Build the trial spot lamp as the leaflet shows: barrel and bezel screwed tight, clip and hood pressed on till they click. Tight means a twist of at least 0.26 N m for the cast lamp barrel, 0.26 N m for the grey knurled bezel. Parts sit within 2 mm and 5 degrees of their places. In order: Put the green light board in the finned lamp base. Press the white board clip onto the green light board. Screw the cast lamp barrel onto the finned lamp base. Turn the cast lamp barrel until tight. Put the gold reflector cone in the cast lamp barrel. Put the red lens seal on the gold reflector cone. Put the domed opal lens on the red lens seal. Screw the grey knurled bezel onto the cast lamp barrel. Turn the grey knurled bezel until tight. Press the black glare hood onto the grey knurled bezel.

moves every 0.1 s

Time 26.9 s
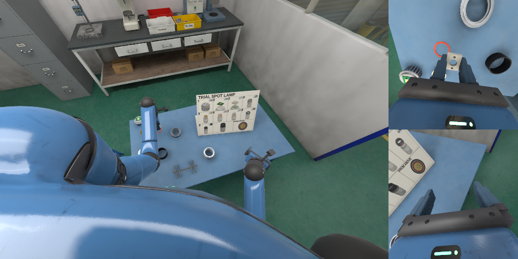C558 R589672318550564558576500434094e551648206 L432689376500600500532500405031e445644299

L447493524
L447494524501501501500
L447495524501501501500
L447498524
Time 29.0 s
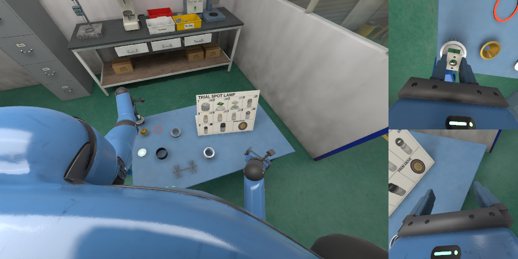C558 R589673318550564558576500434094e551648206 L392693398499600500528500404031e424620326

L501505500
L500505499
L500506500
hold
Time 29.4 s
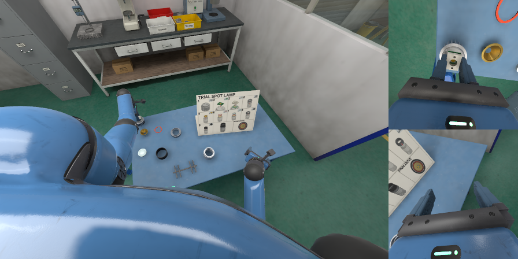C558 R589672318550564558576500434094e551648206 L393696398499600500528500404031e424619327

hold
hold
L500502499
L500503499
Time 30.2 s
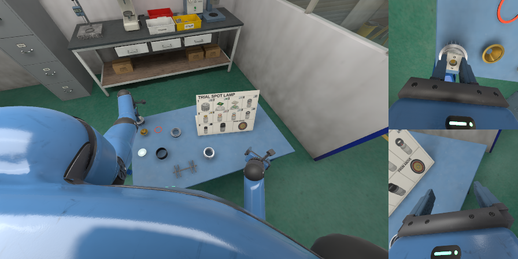C558 R589673318550564558576500434094e551648206 L392697399499600500528500404031e423618328

L500503500
L500501500499500500514
L500500500499500500510
hold
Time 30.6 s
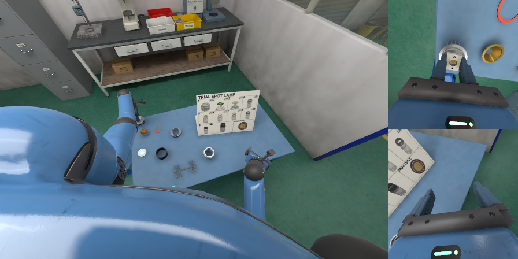C558 R589673318550564558576500434094e551648206 L393697398499600499528499404031e424618328

hold
hold
hold
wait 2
L500496500
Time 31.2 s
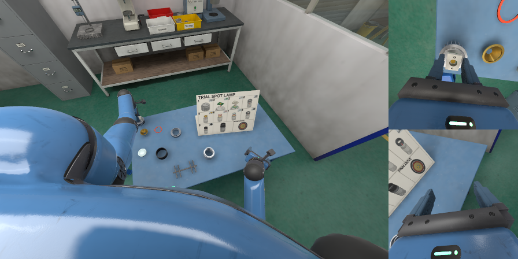C558 R589672318550564558576500434094e551648206 L393697398499600499528499404041e424618328

L501493499500501500540
L507490496500501500540
L516487492500502500540
L528487485500504500540
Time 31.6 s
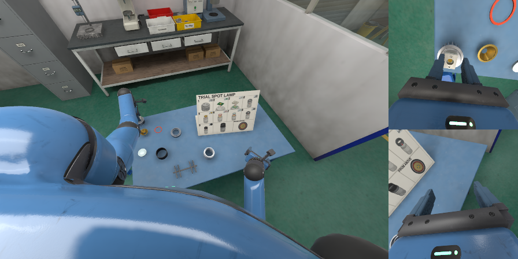C558 R589672318550564558575500434094e551648206 L396693397499600499526500404041e427624324

L539488479500505500540
L547490475500505500540
L550491474500506500500
L551493473499506500500
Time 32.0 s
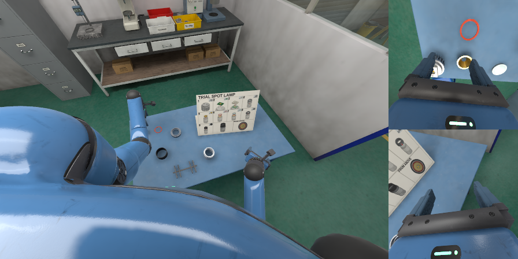C558 R589672318550564558575500434094e551648206 L412688388499600500520501402081e438637310

L551495473499506499500
L552496473499506499500
L552497472499506500500
L552498472500506500500
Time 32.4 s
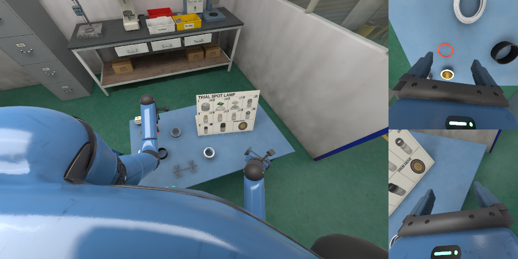C558 R589672318550564558575500434094e551648206 L438686375498600500509500400092e448644297

L552499472500506499500
L552500473499506499500
L552501473499506499500
L552502473500506499500
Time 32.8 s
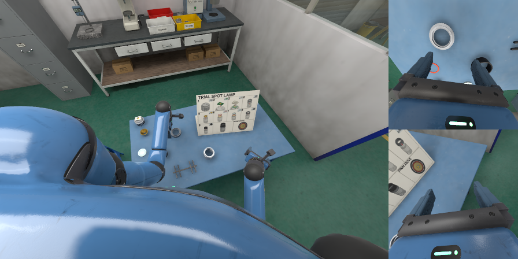C558 R589672318550564558575500434094e551648206 L461685363499600500500500400092e454648286

L552502473500507499500
L552503473499507499500
L552504473499506500500
L552506472500506500500
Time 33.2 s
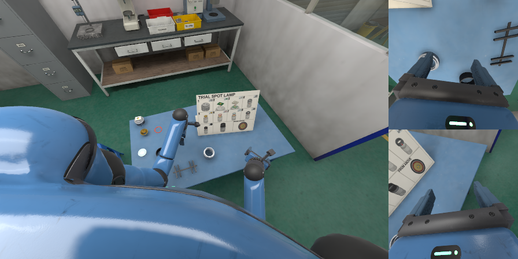C558 R589672318550564558575500434094e551648206 L483687351499600500490500400092e457650279

L552507473500506499500
L551508473499506499500
L550509473499506499500
L543509477500506499500
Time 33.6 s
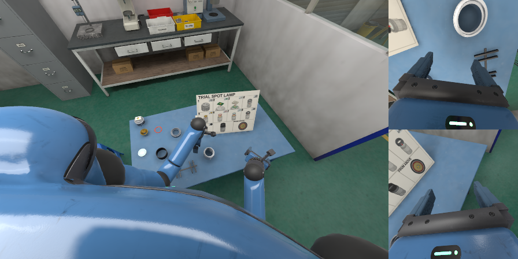C558 R589672318550564558575500434094e551648206 L506690339499600500481500402092e461650276

L533508483500504499500
L522506489500502499500
L514504493
L507502497500501499500
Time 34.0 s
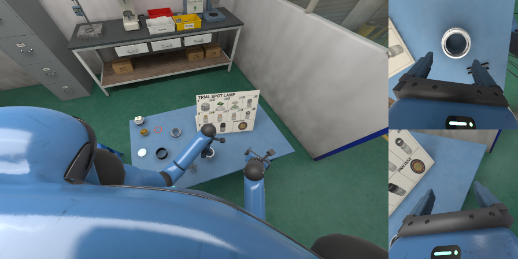C558 R589673318550564558575500434094e551648206 L516693334499600500477500403092e463649276

hold
hold
hold
hold
L504502499
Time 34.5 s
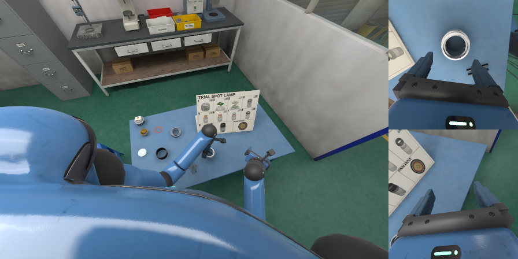C558 R589672318550564558576500434094e551648206 L517693333500600500476500403092e463650276

L508505498499500500487
L511508497
L512509496
L509509497
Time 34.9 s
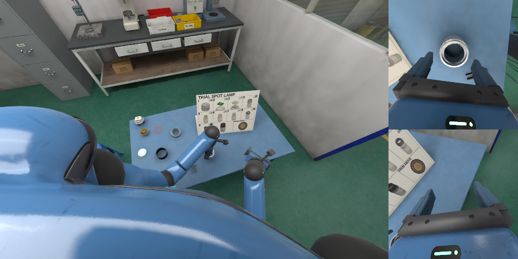C558 R589673318550564558575500434094e551648206 L521696332499600499476499403092e465649277

L505507499
L503505500
L502504499
L501502499
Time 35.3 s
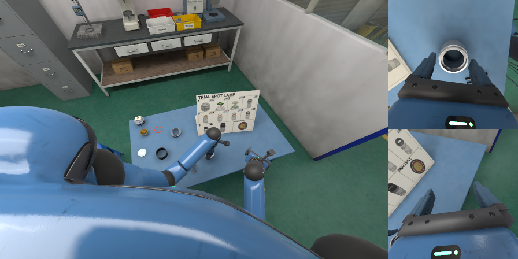C558 R589672318550564558576500434094e551648206 L523699332500600500476499403079e466649277

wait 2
L500500500500500500460
L500500500500500500460
L500500500500500500460
L500500500500500500460
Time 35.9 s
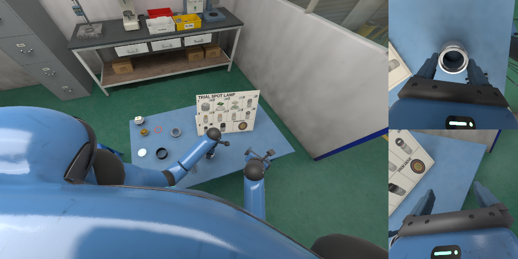C558 R589673318550564558576500434094e551648206 L523699332500600499476499403070e466649277

L500500500501500500460
L500500500500500500490
L500498500500500500490
L500495500500500500490
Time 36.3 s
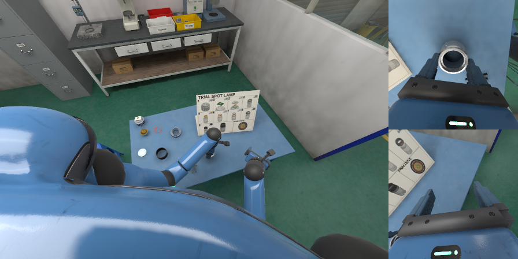C558 R589673318550564558576500434094e551648206 L523699332500600500476500403066e466649277

L494490503500497500500
L484486508500492500500
L471483513501487499500
L459481519502482498500
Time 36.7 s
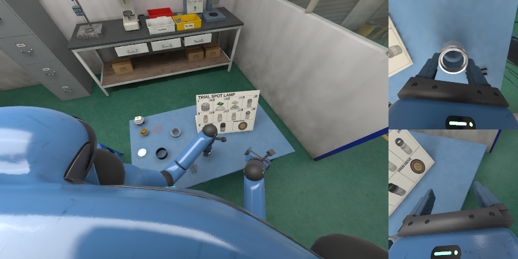C558 R589673318550564558576500434094e551648206 L516694335501600500488500401066e463649276

L452481523503479498500
L449482525505478498500
L449484525506478497500
L449486526506478497500
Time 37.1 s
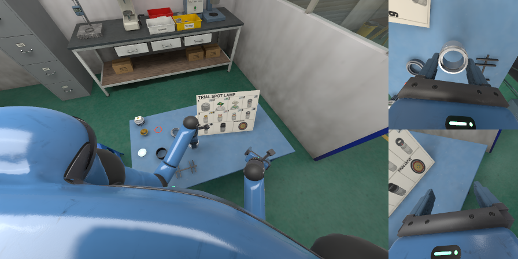C558 R589672318550564558576500434094e551648206 L494686346505600508521506402066e457650273

L448487526506478498500
L448488526506478498500
L448489526505477499500
L447489526504477499500
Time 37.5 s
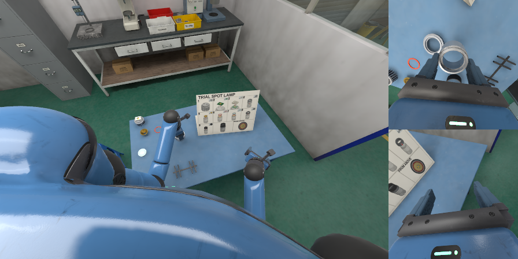C558 R589672318550564558576500434094e551648206 L471681357504598517553512416066e454651274

L446490526502478499500
L446491526500478500500
L446492525498478500500
L446493524496478499500
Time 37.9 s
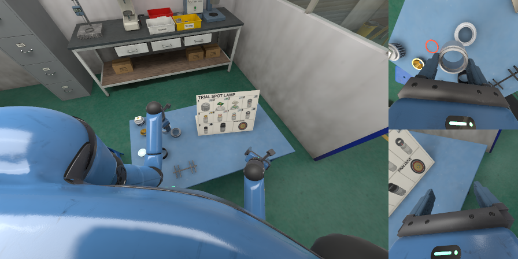C558 R589672318550564558576500434094e551648206 L447677368500598517578511438066e451649284

L446494524495478499500
L447495524494478499500
L447496524494478498500
L447496523494477498500
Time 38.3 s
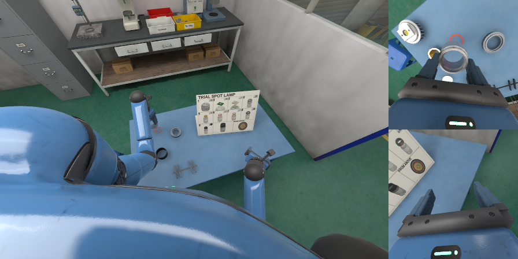C558 R589673318550564558576500434094e551648206 L424675379498600508594504467066e442643300

L447498523495477498500
L448499524496477499500
L454500521497480499500
L464501516498485500500
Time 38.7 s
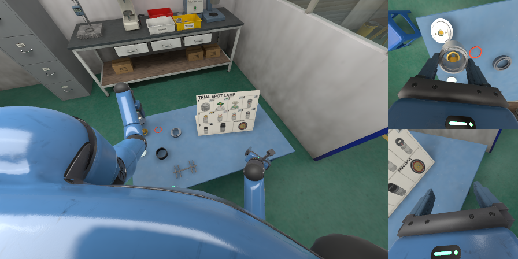C558 R589672318550564558576500434094e551648206 L401675388500600500600500500066e431632315

L476501512500490500500
L486500508501494500500
L493499504
L497499501500499501500
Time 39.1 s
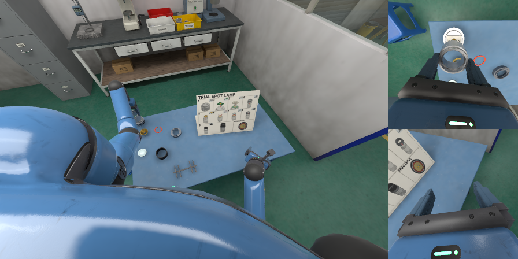C558 R589672318550564558576500434094e551648206 L394676392501600500599499511066e426627320

hold
hold
hold
hold
L500503502
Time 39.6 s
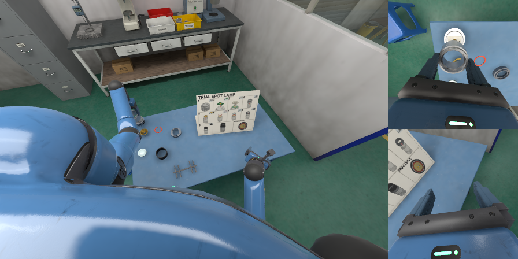C558 R589673318550564558576500434094e551648206 L393676392500600500599500511066e426627320

L500507506
L499511510500499499500
L498514511
L498515511500499500500
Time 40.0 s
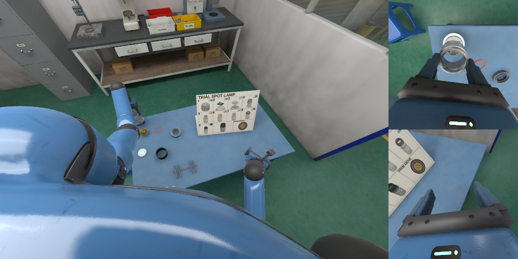C558 R589672318550564558576500434094e551648206 L393681396501600499599499512066e425623323

L499514509
L499509505
L500506501
L500506500
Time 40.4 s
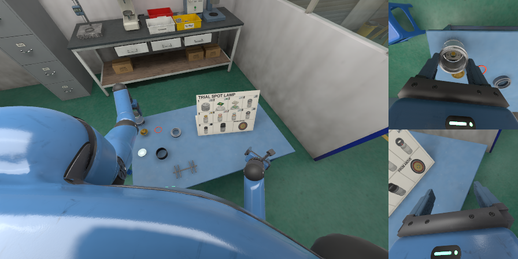C558 R589673318550564558576500434094e551648206 L392686398501600499599499513066e424620326

L500508499
L500505499
hold
hold
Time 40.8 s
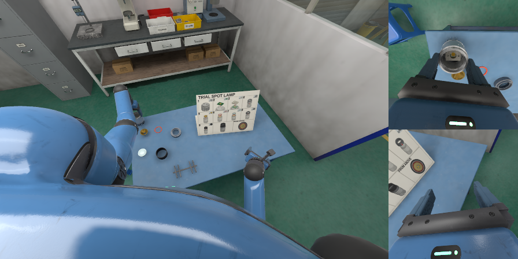C558 R589673318550564558576500434094e551648206 L392688399501600500599499513065e424620326

L500507500500503500500
L500511500500511500500
L500511499500530500500
L500511499499549499500
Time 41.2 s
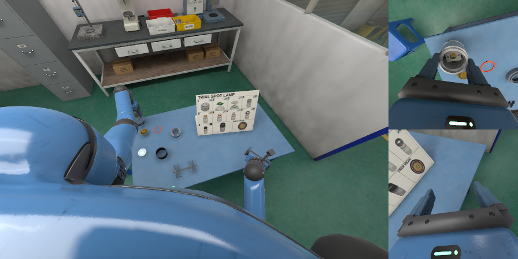C558 R589673319550564558576500434094e551648207 L391689400500600500600500490065e423619328

L500512499499557499500
L500511499499559500500
L500511500499559500500
L499511500499559500500
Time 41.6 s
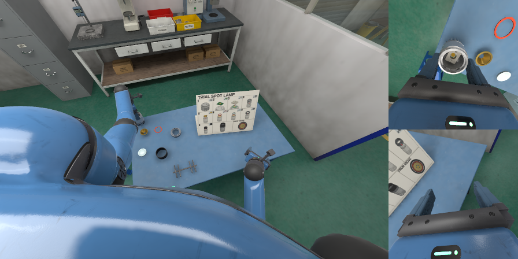C558 R589673319550564558576500434094e551648207 L392689400500600500556500417065e423619328

L499511500499559500500
L499511500499559500500
L499511501499559500500
L500511500499559500500
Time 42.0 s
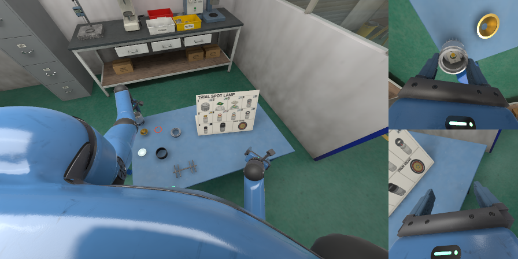C558 R589673319550564558576500434094e551648207 L391689400499600500460500408065e423619328

L500511500499559500500
L501511499499559500500
L501511499499559500500
L501511500499559501500
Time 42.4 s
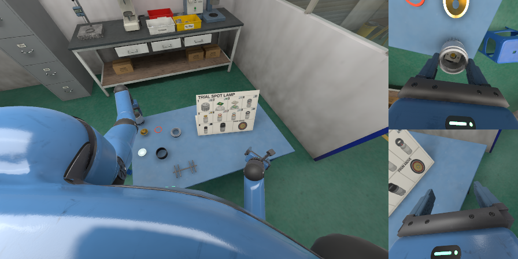C558 R589672319550564558576500434094e551648207 L391689400500600501403500474065e423619328

L502511499500559501500
L502511499500559500500
L502511499499558500500
L502511499500559501500
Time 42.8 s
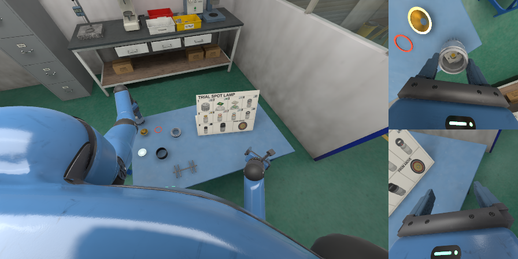C558 R589672319550564558576500434094e551648207 L392689400500600501413500549065e423619328

L502511498500559501500
L502511498500559500500
L502511498500559500500
L501511498500559500500
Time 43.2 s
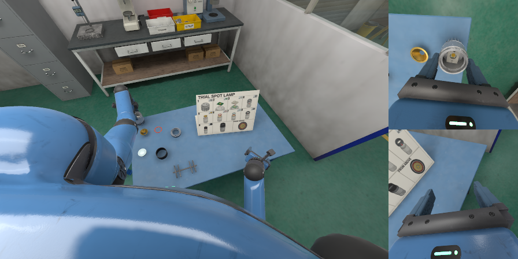C558 R589673319550564558576500434094e551648207 L392689400500600501484499599065e423619327

L501511497500559500500
L501510497500556499500
L501505497500538499500
L501501497500519499514
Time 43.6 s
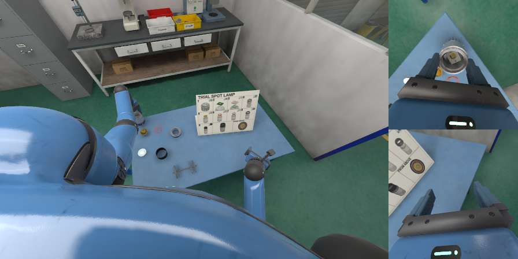C558 R589673318550564558576500434094e551648206 L392689399500600500559500581065e424620327

L500499498500508499511
hold
hold
hold
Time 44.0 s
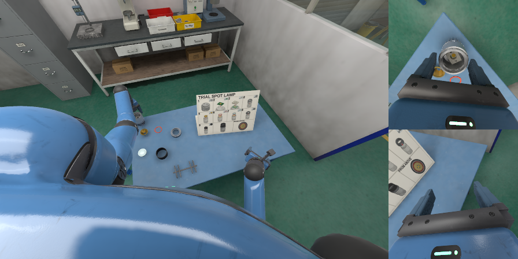C558 R589672318550564558576500434094e551648206 L392689398501600500562499578076e424621326

hold
hold
hold
L500500501500475500500
L500499501500450500500
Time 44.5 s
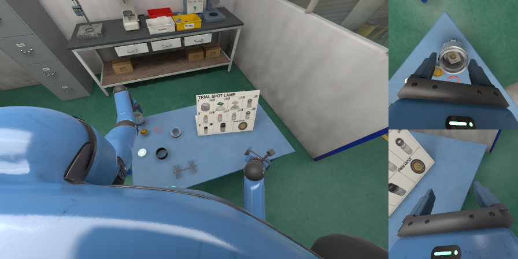C558 R589672318550564558576500434094e551648206 L392689399501600501549499587076e424621326

L501499500500442500500
L501500500500442500500
L500500500499442500500
L500500500499442500500
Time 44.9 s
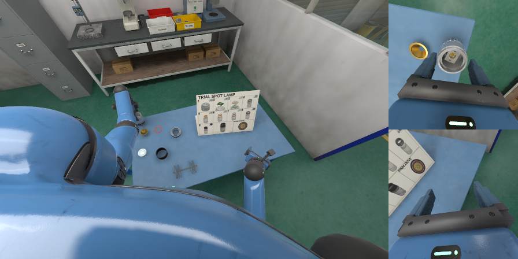C558 R589672318550564558576500434094e551648206 L392688399500600501463499593076e424621326

L500500500500442500500
L500500500500442500500
L499500500500442500500
L499500500500442500500
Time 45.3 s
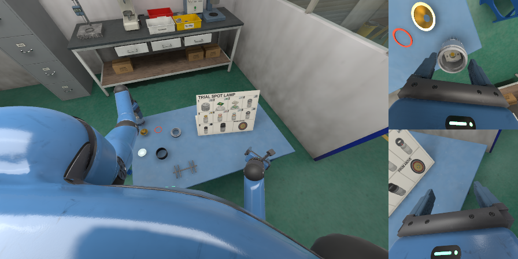C558 R589672318550564558576500434094e551648206 L392688399500600501404499529076e424621326

L500500500500442500500
L500499500500442500500
L500499500500442500500
L499500500500442500500
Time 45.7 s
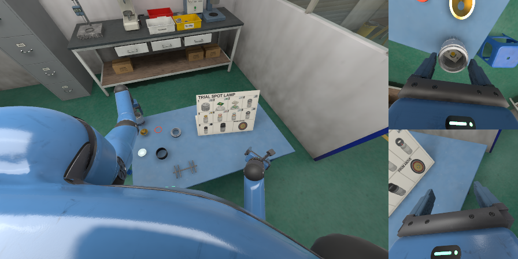C558 R589672318550564558576500434094e551648206 L392688399499600500417499444076e424620326

L499500499500442500500
L499500499500442500500
L500500499500442500500
L500500499500442500500
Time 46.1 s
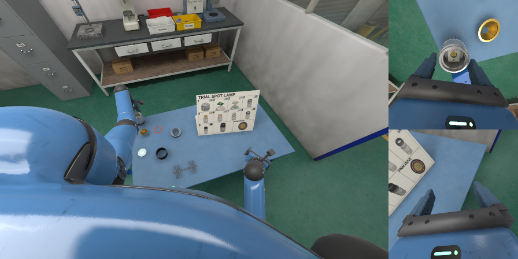C558 R589672318550564558576500434094e551648206 L392688399499600500492499400076e424620326

L500500499500442500500
L500500500500441500500
L501500500500442500500
L501499499500442500500
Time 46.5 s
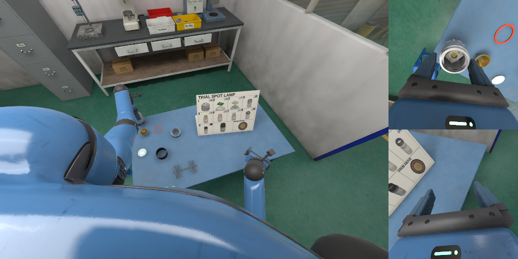C558 R589672318550564558576500434094e551648206 L392689399500600499573499432076e424619327

L501499499500442500500
L500500500500446500460
L500500500500467500460
L500500500500489500460
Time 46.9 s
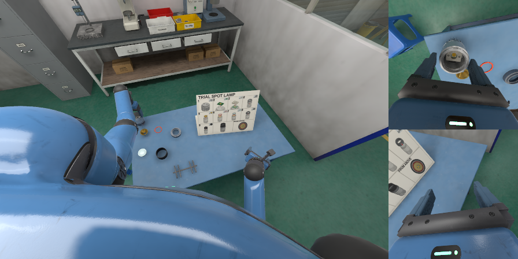C558 R589672318550564558576500434094e551648206 L392688399501600499600499498076e424620326

hold
hold
L500499500500500500460
L500499500500500500490
L500499500500500500490
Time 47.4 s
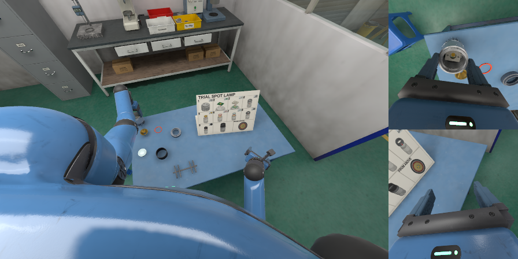C558 R589672318550564558576500434094e551648206 L392689398501600499600499499066e424620326

L500499500500500500490
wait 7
L500498499
hold
hold
hold
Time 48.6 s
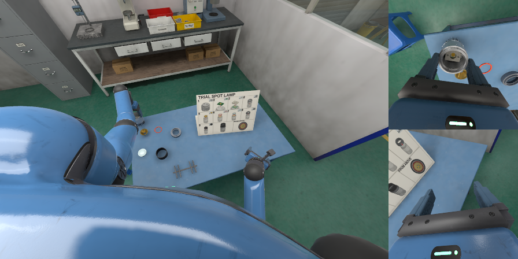C558 R589672318550564558576500434094e551648206 L392688398501600499600499499066e424620326

L500505500500504500500
L500510500500511500500
L501511499500530500500
L500511499500549500500
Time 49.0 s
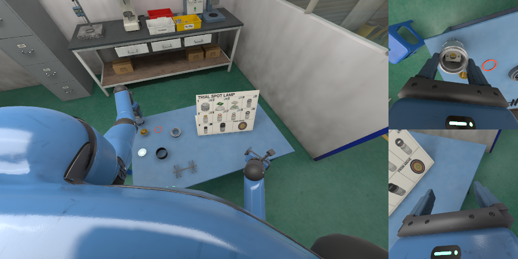C558 R589673319550564558576500434094e551648207 L391689400500600500599500486066e423619328

L500511499499557499500
L500510499499558500500
L500510499499559500500
L500510500499559499500
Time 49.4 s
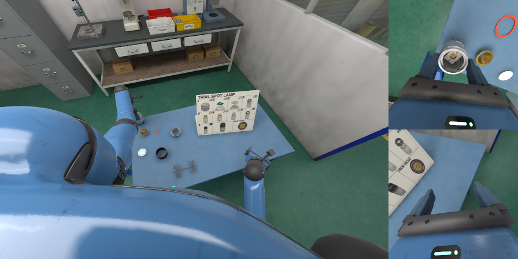C558 R589673319550564558576500434094e551648207 L391689400499600500544500410066e423619328

L500510500499559499500
L500510500499559500500
L500510500499559500500
L500510501499559500500
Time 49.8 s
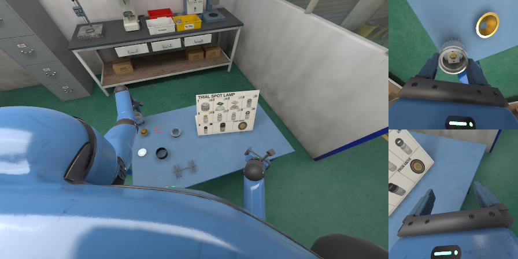C558 R589672319550564558576500434094e551648207 L391689400499600500468500405066e423619328

L501510500499559500500
L501510499499559500500
L502510499499559500500
L502510499499559500500
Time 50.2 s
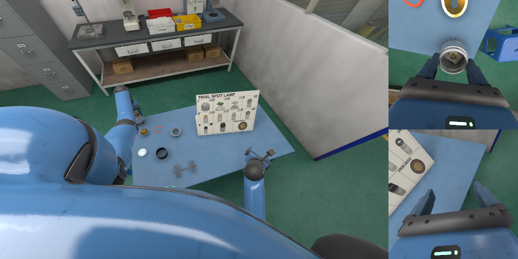C558 R589672319550564558576500434094e551648207 L391689400499600501406500466066e424620327

L502510499499559500500
L503510499499559501500
L503510498499559501500
L502510498499559500500
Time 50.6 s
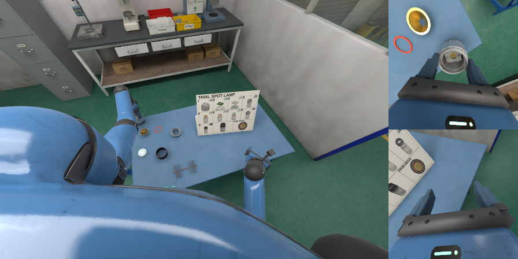C558 R589672319550564558576500434094e551648207 L392689400499600501421499561066e424620327

L502511497499559500500
L502510497500559500500
L502510496500559500500
L502510496500559500500
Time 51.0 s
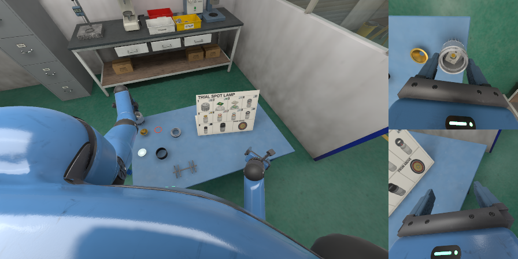C558 R589673318550564558576500434094e551648207 L392689400500600501498499600066e423620327

L501510496499559500500
L501510496499555499500
L500504496499538499500
L500499496499519499514
